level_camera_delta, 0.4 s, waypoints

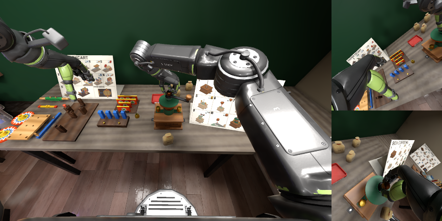R 17 338 442, 0 100 0, 96 0 28, 18, tips 15 31 123, 24 63 125, 6 63 125, -10 40 64, -21 39 58. L -294 230 330, 0 100 0, 0 0 -100, 96, tips 15 12 123, 21 -106 124, 4 -106 125, -13 -107 122, -28 -104 102. Base. Head 0 47. Camera 558, 0 73 69, 100 0 0

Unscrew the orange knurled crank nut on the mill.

R501499501500395501485t501515496i499493499m500493497r500500496l501500497 L501500500500500500500 B500500500 E498499
